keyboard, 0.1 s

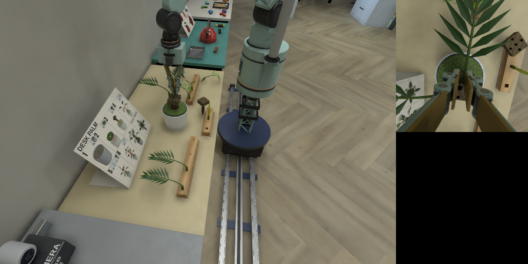R -113 629 919, 1 100 -1, 99 -2 -16, 11. Base. Camera 1583, 1 72 69, 100 -2 0

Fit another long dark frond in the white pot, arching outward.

> f2 x11
